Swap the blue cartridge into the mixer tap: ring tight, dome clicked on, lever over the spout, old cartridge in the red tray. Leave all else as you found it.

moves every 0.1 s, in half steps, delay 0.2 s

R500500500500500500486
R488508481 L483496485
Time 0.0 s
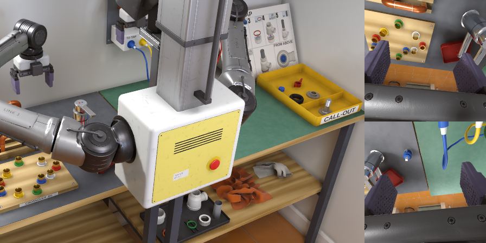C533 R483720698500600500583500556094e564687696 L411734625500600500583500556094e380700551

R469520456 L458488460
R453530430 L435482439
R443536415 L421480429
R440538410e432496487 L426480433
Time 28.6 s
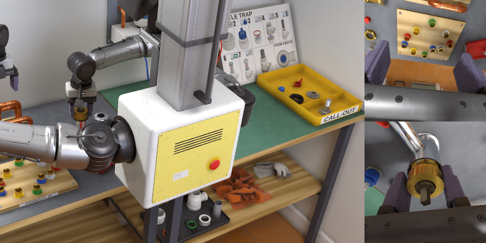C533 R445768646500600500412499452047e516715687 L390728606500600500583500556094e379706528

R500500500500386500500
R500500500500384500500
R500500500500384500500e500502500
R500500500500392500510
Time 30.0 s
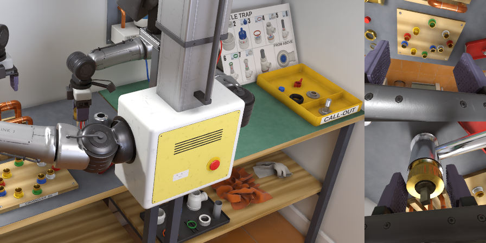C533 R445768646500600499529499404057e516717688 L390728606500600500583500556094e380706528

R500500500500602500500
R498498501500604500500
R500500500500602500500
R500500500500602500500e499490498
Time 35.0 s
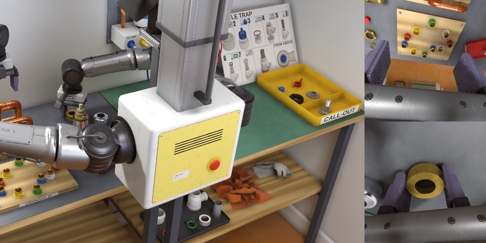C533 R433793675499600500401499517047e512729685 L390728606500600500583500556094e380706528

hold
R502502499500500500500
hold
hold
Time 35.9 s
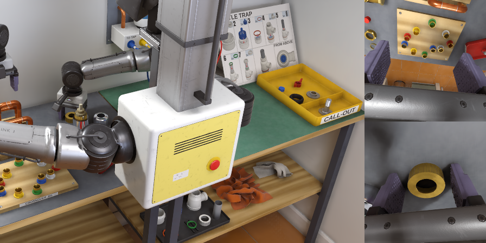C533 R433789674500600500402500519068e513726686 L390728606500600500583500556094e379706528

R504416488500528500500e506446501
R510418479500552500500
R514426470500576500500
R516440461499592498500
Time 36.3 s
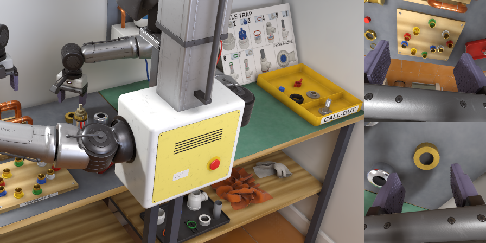C533 R434771673499600500406499535068e515714687 L390728606500600500583500556094e380706528

R518458458499600498500e508460497
R518470458500604500464e507460496
R520478457500606500500e507464496
R520482457500604500500e503468493
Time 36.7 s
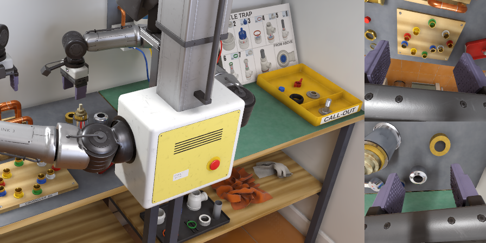C533 R438759664500600500451499587068e516705686 L390728606500600500583500556094e379706528

R518486458498604501500e503470493
R518490458497604499500e502470492
R519496459499602498500e501470490
R517504460500596500500e498474489
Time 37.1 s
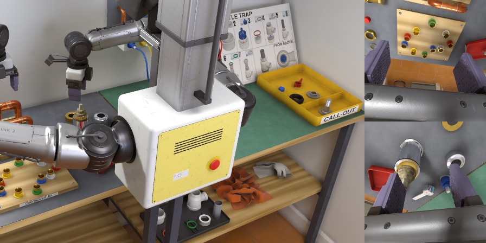C533 R442755655500600500528500596056e517698684 L390728606500600500583500556094e379706528

R512516471500572500500
R507528481500546500500
R503536491500524500500
R501534497498508501468
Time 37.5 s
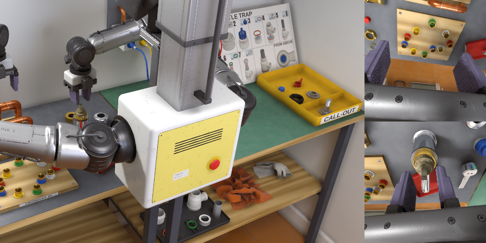C533 R445757647500600500579499562032e516695683 L390728606500600500583500556094e379706528

R500522500
hold
hold
hold
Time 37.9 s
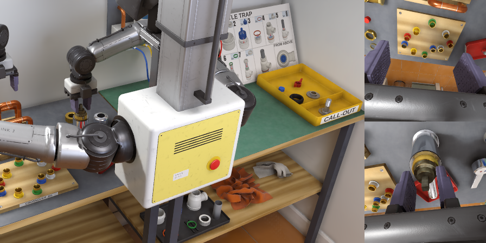C533 R445763646500600500583500556032e516698683 L390728606500600500583500556094e379706528

hold
hold
hold
hold
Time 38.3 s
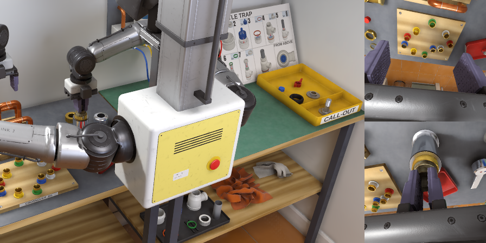C533 R445763646500600500583500556008e516698683 L390728606500600500583500556094e379706528

hold
R500472500
R502444499
R509440487502502499500e508462490
R517450468502506499500e507456486
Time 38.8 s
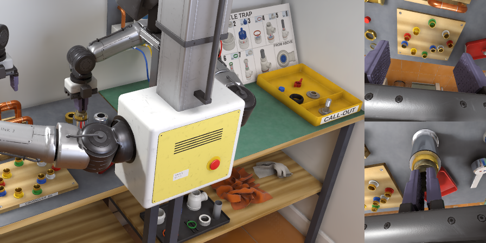C533 R445759646500600500583500556008e517695683 L390728606500600500583500556094e379706528

R534466438500512500500
R546480416498518501500
R553494402499520498500
R556506398499522498500e484466468
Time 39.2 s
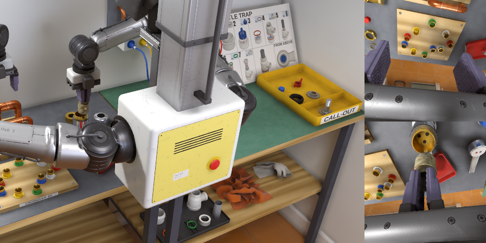C533 R451750637500600501586500551008e518686680 L390728606500600500583500556094e380706528

R553526404500520500500
R546548420500516500500
R530570447499510498500
R515582471497506499500
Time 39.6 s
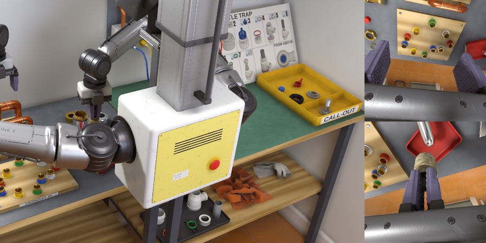C533 R462753615500600501593500537008e512681673 L390728606500600500583500556094e379706528

R506580487
R502568496
R500538500e487514494
hold
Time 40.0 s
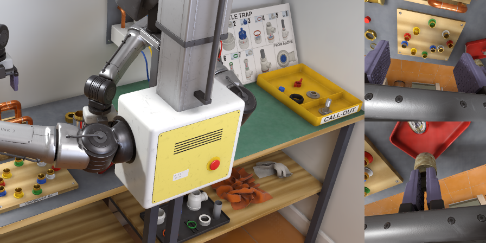C533 R466770609500600500594500533008e505689671 L390728606500600500583500556094e379706528

hold
hold
R500500500
R500512500
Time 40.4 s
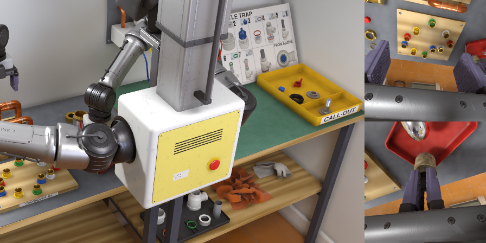C533 R466773609500600500594500533008e505689671 L390728606500600500583500556094e379706528

R500532500
R500540500
R500534500
R500522500500500500524
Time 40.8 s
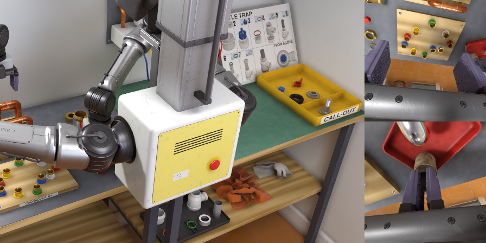C533 R466779609500600500594500533008e503693670 L390728606500600500583500556094e380706528

hold
hold
hold
hold
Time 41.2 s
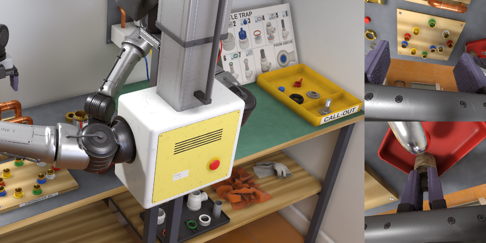C533 R465781609500600500594500533020e502694670 L390728606500600500583500556094e379706528

hold
hold
hold
R501466502
R502434506
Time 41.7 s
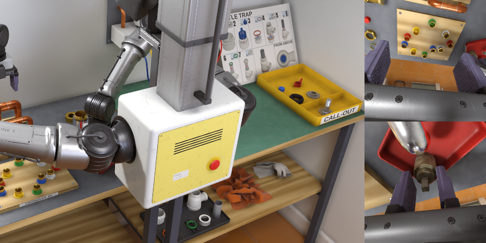C533 R466781609500600500594500533032e502694670 L390728606500600500583500556094e380706528

R505432526500498500500
R511448550500496500500
R519474581500494500500
R525498605500490500500e578500559
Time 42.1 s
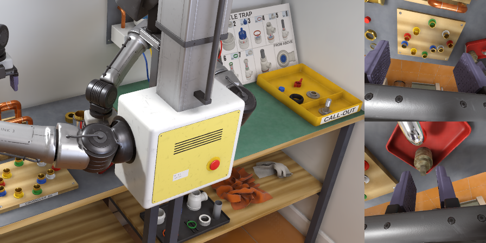C533 R467768615500600500594500535032e511687675 L390728606500600500583500556094e379706528

R527514616502490499500
R526520619502490499500
R526524619500490500500
R527522616500490500500
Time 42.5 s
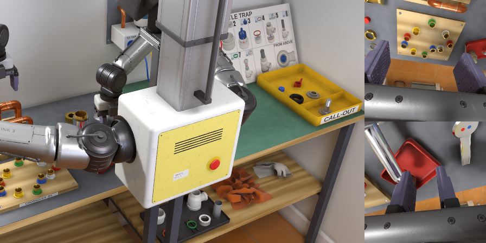C533 R473770640500600500591500542032e529690688 L390728606500600500583500556094e380706528

R525518598500492500500
R517514575502494499500
R507508541502496499500
hold
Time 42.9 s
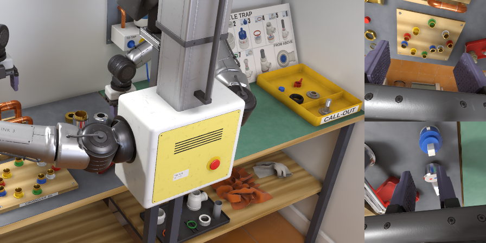C533 R478774661500600500588500547032e544696696 L390728606500600500583500556094e380706528

R500500500
hold
R500502500
R494516509500498500500e496502500
R490532518500496500500
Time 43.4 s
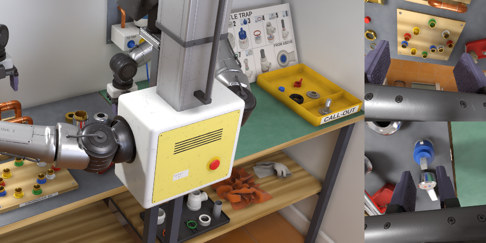C533 R478774663501600500588500548032e545696696 L390728606500600500583500556094e380706528

R494538513
R498532504
R500518500
hold
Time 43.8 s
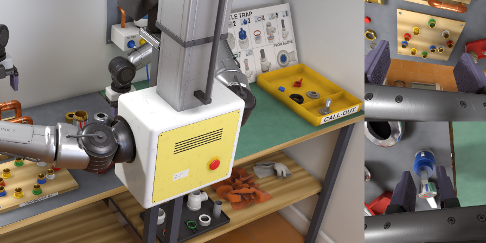C533 R477781666501600500587499549032e543700697 L390728606500600500583500556094e379706528

hold
R500500500501500502468
hold
hold
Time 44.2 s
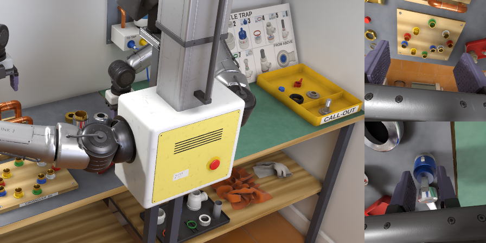C533 R477782666500600500587500549032e543701697 L390728606500600500583500556094e379706528

hold
hold
hold
hold
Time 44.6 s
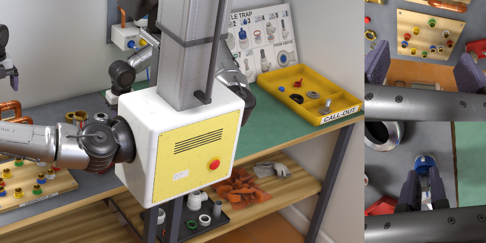C533 R477783665500600500587500549009e543701697 L390728606500600500583500556094e379706528

hold
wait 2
R497466499500492500500
R493434497500480500500
R484428489499452498500
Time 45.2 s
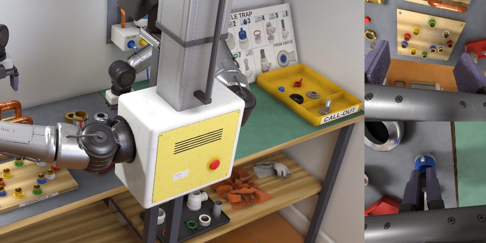C533 R477780665500600500586500551008e544699697 L390728606500600500583500556094e380706528

R472438482499420498500e485476488
R464448478500400500500e475484487
R463456479500392500500e472496490
R464466478500390500500e471504492
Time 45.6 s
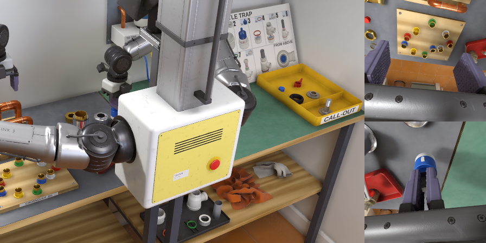C533 R471766662500600500547500588008e542694695 L390728606500600500583500556094e380706528

R464470478500390500500e469506492
R462472477500390500500e469508492
R462474477500390500500e465512489
R464476478500390500500e466510488
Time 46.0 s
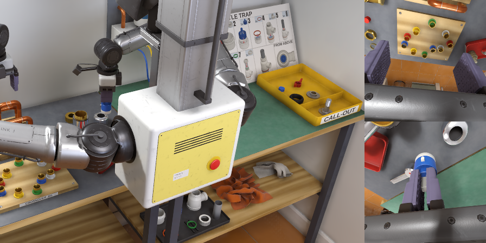C533 R463758657500600500465500594008e535695693 L390728606500600500583500556094e379706528

R464476478500390500500e466510488
R463476479500390500500e465510487
R463478479500390500500e464510485
R463482476498390501500e464514485
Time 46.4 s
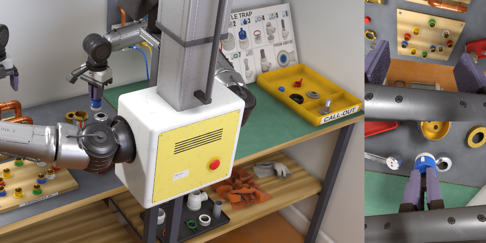C533 R455753652500600500407500537008e527697690 L390728606500600500583500556094e379706528

R464488478498394501500e466512484
R469498482501408502500
R476510485501426502500
R487522491500458500500
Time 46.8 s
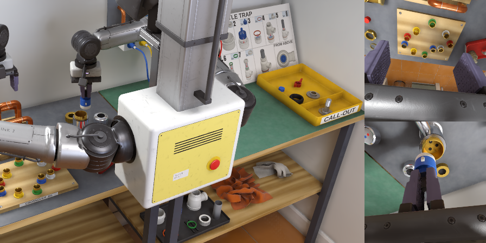C533 R447750648500600500408500461008e519700686 L390728606500600500583500556094e379706528

R496528498500486500500
R500518500
R500506500
hold
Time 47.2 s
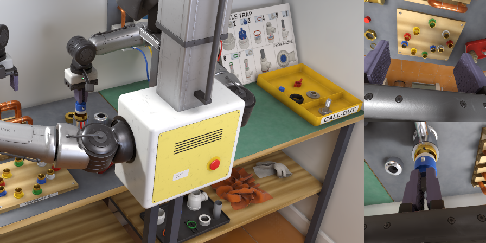C533 R446755646500600500417500444008e517704686 L390728606500600500583500556094e380706528

hold
R500502500
R500506500
R500510500
R500512500
R500512500
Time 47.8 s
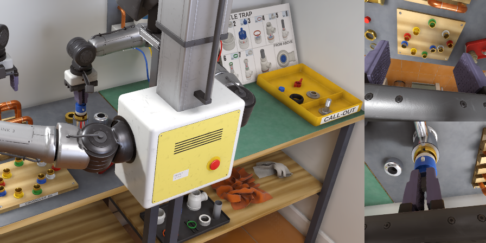C533 R445756646500600500417500444008e517705686 L390728606500600500583500556094e379706528

R500510500
R500510500
R500512500
R500512500
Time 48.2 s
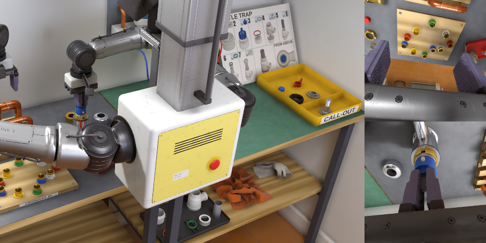C533 R445758646500600500417500444008e517707686 L390728606500600500583500556094e380706528

R500510500
R500510500
R500512500
R500512500
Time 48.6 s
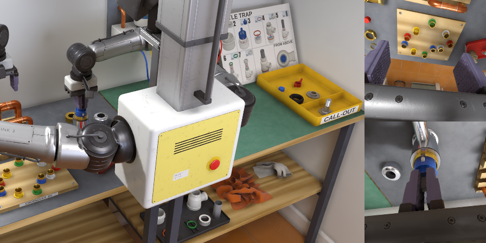C533 R445761646500600500417500444008e516708687 L390728606500600500583500556094e379706528

R500510500
R500510500
Re499494498
hold
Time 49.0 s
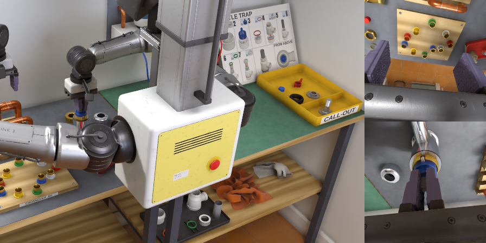C533 R445763646500600500417500444008e516709687 L390728606500600500583500556094e379706528

hold
R500500500500500500500
hold
hold
hold
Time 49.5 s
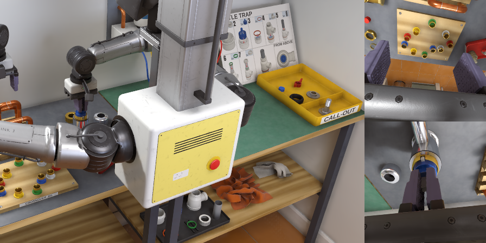C533 R445763647500600500417500444008e516708687 L390728606500600500583500556094e379706528

hold
R500500500500500500524
hold
hold
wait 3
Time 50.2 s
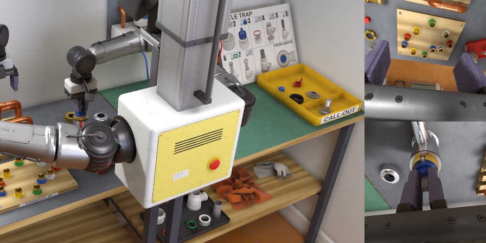C533 R445763647500600500417500444021e516708687 L390728606500600500583500556094e380706528

hold
hold
R500488500
R500466500
R498458508501504502500
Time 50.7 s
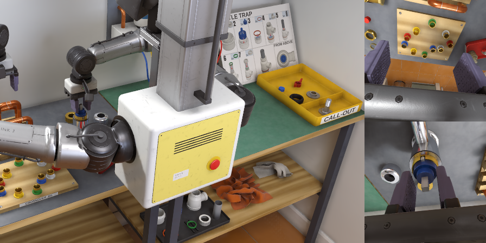C533 R445763646500600500417500444032e516708687 L390728606500600500583500556094e380706528

R492472524500512500500
R483498544500526500536
R476526566500538500500
R470550579500546500500e498526504
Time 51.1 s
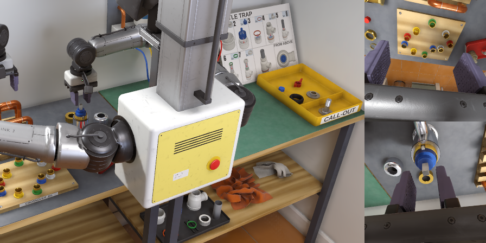C533 R444756650500600500414500449032e517706687 L390728606500600500583500556094e380706528

R469562582500550500500e491532501
R471568578500552500500e491542501
R473578572501554502500e487550499
R479580556503548501500e484544494
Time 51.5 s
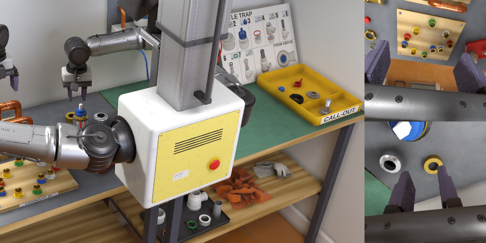C533 R438767667500600499401500483044e516713687 L390728606500600500583500556094e380706528

R487570532502538499500
R494548513500526500500
R498522504501512502500
hold
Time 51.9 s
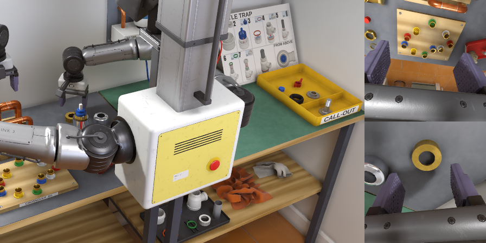C533 R434783677501600500401501516068e514722686 L390728606500600500583500556094e380706529

R500500500
hold
R498508494
R495528484
R495542482
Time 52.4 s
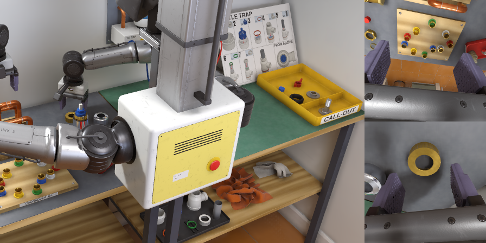C533 R434785678500600500402500519068e513722686 L390728606500600500583500556094e380706529

R497540488
R501528497
hold
hold
